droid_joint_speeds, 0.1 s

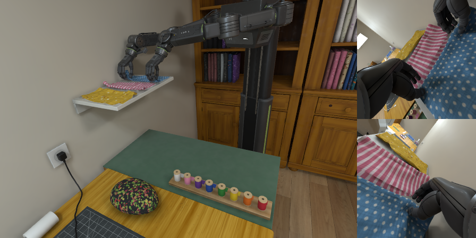R joints 73 29 -64 49 66 -53 2, 735 -247 424, 5 1 -100, 97 25 5, 20, tips 13 23 104, 18 56 105, 3 56 105, -10 56 102, -24 58 92. L joints 85 -8 -95 49 51 -68 73, 660 -95 425, 5 1 -100, -99 -9 -5, 20, tips 13 -23 105, 17 -56 105, 3 -55 105, -10 -56 102, -23 -58 92. Torso joints 940. Base. Camera 1108 778 673, -49 -75 -45, -81 58 -9

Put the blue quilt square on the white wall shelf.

[0.06, -0.15, 0.02, -0.25, 0.03, 0.02, -0.12, 0.75, 0.000, 0.000, 0.000, 0.000, 0.000, 0.000, 0.000, 0.000, 0.000, 0.000, 0.000, 0.000, 0.000, 0.000, 0.000, 0.01, -0.03, 0.03, -0.12, 0.03, 0.03, -0.10, 0.75, 0.000, 0.000, 0.000, 0.000, 0.000, 0.000, 0.000, 0.000, 0.000, 0.000, 0.000, 0.000, 0.000, 0.000, 0.000, 0.000, 0.000, 0.000, 0.00]
